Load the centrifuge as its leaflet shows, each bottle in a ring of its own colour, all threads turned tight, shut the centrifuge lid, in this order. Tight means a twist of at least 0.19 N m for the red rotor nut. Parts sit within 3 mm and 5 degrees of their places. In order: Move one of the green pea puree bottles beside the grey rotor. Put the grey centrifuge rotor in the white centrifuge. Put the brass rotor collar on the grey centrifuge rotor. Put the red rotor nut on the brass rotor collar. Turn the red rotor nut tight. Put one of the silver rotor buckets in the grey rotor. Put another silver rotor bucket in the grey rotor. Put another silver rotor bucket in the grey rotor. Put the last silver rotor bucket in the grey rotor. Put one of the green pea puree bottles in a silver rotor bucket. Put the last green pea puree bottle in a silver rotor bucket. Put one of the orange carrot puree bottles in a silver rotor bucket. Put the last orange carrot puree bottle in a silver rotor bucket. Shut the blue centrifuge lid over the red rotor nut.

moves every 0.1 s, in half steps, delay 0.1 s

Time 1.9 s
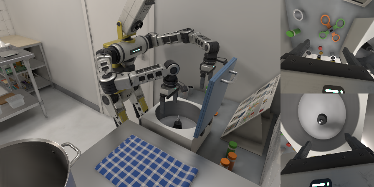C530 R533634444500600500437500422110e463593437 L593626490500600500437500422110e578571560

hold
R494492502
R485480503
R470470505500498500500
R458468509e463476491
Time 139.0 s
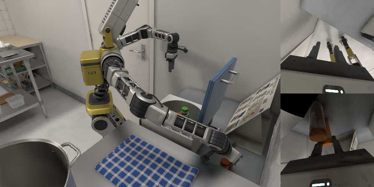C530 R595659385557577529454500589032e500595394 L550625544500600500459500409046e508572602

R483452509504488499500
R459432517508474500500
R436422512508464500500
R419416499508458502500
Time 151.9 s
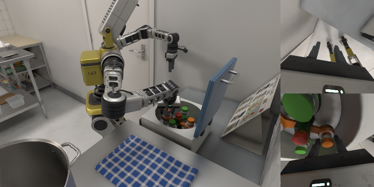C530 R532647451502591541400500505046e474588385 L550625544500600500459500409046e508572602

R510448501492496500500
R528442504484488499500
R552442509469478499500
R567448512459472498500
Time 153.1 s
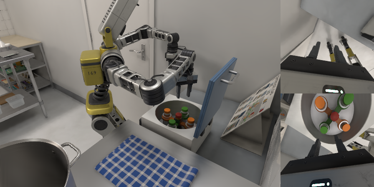C530 R553625455499600500403499477046e509584399 L550625544500600500459500409046e508572602

R499496502 L500496500
R500484500e498482499 L500484500e500480500
R500466500e498464499 L500466500e500462500
R500454500e498454499 L500452500e500452500
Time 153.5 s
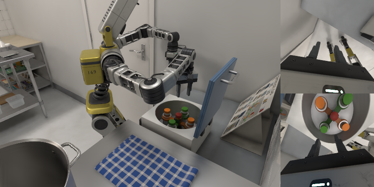C530 R553622455500600500403500477046e509582399 L550622544500600500459500409046e508571602

R500448500e500454500 L500448500e500452500
R500448500e500452500 L500446500e500452500
R500454500e500454500 L500454500e500454500
R500468500e498458499 L500466500e500460500
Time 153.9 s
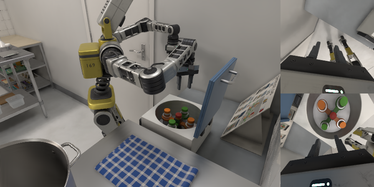C530 R553611455500600500403500477046e509572399 L550611544500600500459500409046e507560602

R500484500 L500484500e499478502
hold
R500500500
hold
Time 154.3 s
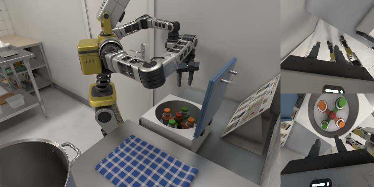C530 R553608455500600500403500477046e509566399 L550608544500600500459500409046e508555602

hold
R501482496502502499479
R505464489504506499500
R512444474508514500500
R518428460514522502500
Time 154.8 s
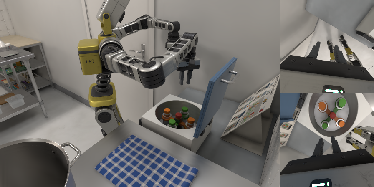C530 R553605454500600501402500478025e508566399 L550608544500600500459500409046e508555602

R524416442519528499500
R529410431523534499500
R533408426524538497500
R538410424525538495500
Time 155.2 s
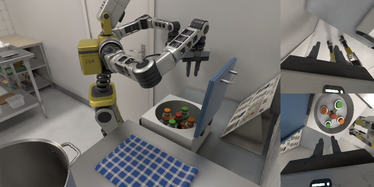C530 R558587442502599515400502500025e504563396 L550608544500600500459500409046e508555602

R541412420525538493500
R544418417523540492500
R550434411521542492500
R558450405519544491500
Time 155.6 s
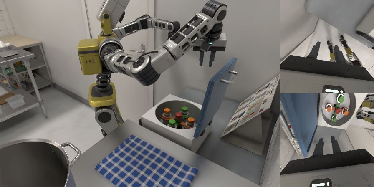C530 R566568425513594532404503529025e503560396 L550608544500600500459500409046e508555602

R559472407516540494500
R556490417514534496500
R544500436509526497500
R530502457505518497500
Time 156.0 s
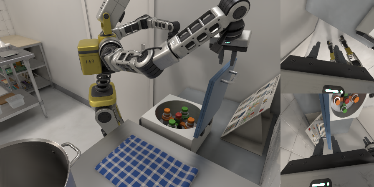C530 R578560405527588539417501556025e508555400 L550608544500600500459500409046e508555602

R517502478501510498500
hold
hold
hold
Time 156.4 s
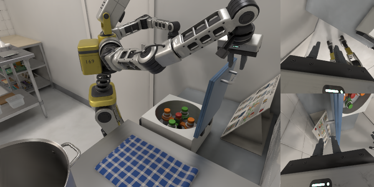C530 R582561399531586539422500562025e510553403 L550608544500600500459500409046e508555602

hold
R507514504
R512528508
R517540513
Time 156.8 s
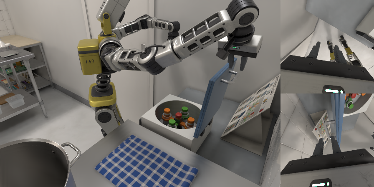C530 R583562400532587539422500563025e510554403 L550608544500600500459500409046e508555602

R517548520
R518550524
R516548522e489518488
R514540517
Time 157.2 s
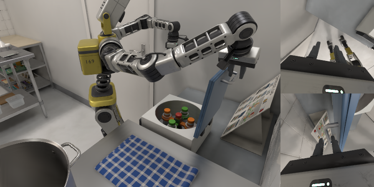C530 R587573404531587539422500563025e509559400 L550608544500600500459500409046e508555602

R511528512
R506516508
hold
hold
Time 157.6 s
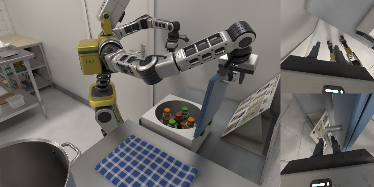C530 R589578407531587539422500563025e508561399 L550608544500600500459500409046e508555602

hold
hold
R500500500500502500492
hold
R500500500500500500492
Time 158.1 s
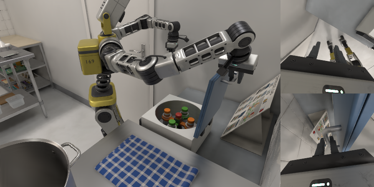C530 R589578407532587539422500563018e508562399 L550608544500600500459500409046e508555602

hold
R506500495500500500495
hold
R503500497
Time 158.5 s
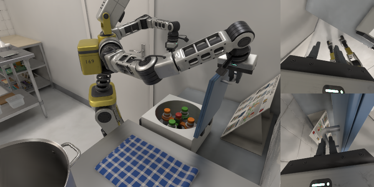C530 R588578407531587539422500563012e507562399 L550608544500600500459500409046e508555602

R497496503
R486494511
R469490526
R451486539502498501500
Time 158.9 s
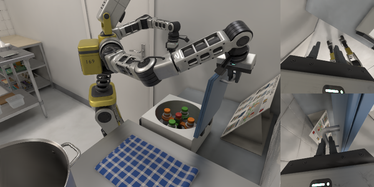C530 R587578408532587538423501564012e506562398 L551608543500600500459500409046e508555602

R437488550505498506500
R428494558507498511500
R423502560509496513500
R423510561511496514500
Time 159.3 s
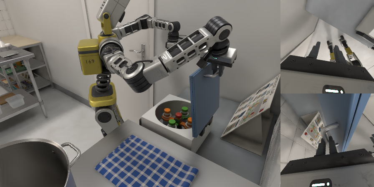C530 R575576417531586540423498564012e497565392 L550608543500600500459500409046e508555602

R424518559509498513500
R426524557509498513500
R429532556509496513500
R429536554509496513500
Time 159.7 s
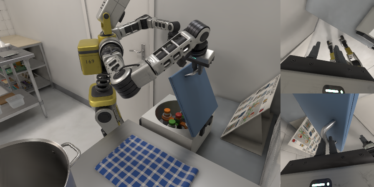C530 R558580432523586546424487563012e486568388 L550608544500600500459500409046e508555602

R432544553509498513500
R437550550507498512500
R440556547507498511500
R443560543509498511500
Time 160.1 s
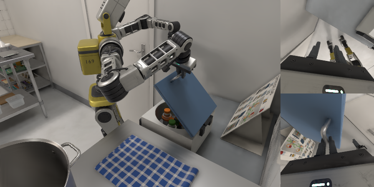C530 R543590443517584551425477562012e476570386 L550608544500600500459500409046e508555602

R449566539509498513500
R454570536507498511500e467508498 Le500500500
R457574531507498511500e469506499
R462576528507500511500e477502501
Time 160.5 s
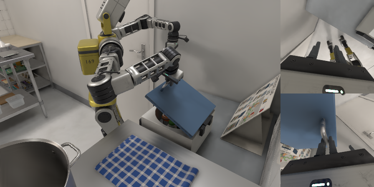C530 R532604452510582556426468560012e467572385 L550608544500600500459500409046e508555602

R470574522507500511500e488498498
R476568516506500508500e496498499
R484558512503500505500e501496498
R489548507e502496499
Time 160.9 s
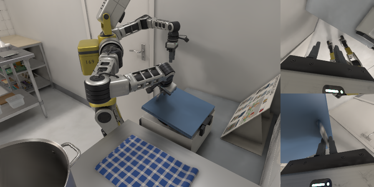C530 R527618456505580560428461558012e463572385 L550608544500600500459500409046e507555602

R493534504499500502500e502498499
R496524501e502500499
R498516501e502500499
R498512499e502500499
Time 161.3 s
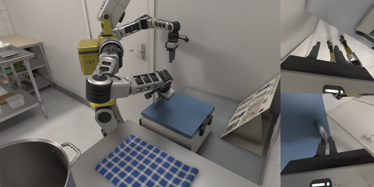C530 R525627458504579561428460557012e463571385 L550608544500600500459500409046e508555602

hold
hold
hold
R501500498500502500528
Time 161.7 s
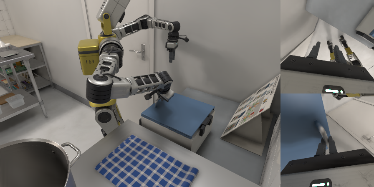C530 R525628458504579561428460557012e464571385 L550608544500600500459500409046e508555602

hold
R502498499500500500500
hold
R502492492
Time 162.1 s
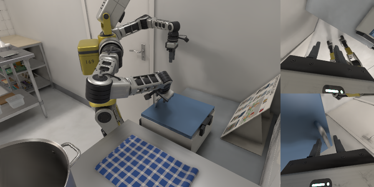C530 R525628458504579561429460557040e463571385 L550608544500600500459500409046e508555602

R499480481
R500458471
R504438466
R510424467
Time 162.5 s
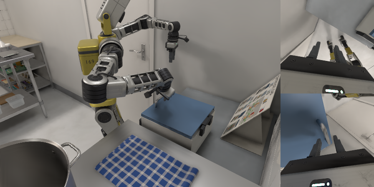C530 R525621453504579561429460557040e460571385 L550608544500600500459500409046e508555602

R515418477
R516426488e516508501
R512446493e521510500
R507470496e513504500
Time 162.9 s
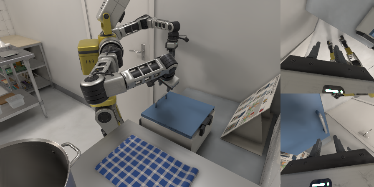C530 R528605449504579561429460558040e460572385 L550608544500600500459500409046e508555602

R504488499
R502498501
hold
hold
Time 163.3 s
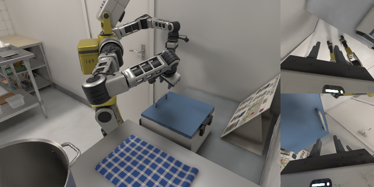C530 R528602449504579561429460557040e462572385 L550608544500600500459500409046e508555602

hold
hold
hold
hold
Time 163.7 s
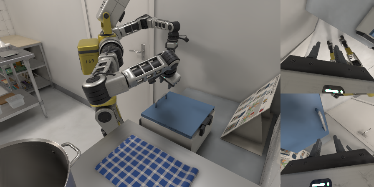C530 R528602449504579561429460557040e462572385 L550608544500600500459500409046e508555602

hold
hold
hold
hold
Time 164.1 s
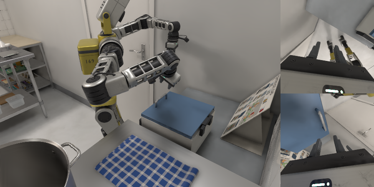C530 R528602449504579561429460557040e462572385 L550608544500600500459500409046e508555602

done
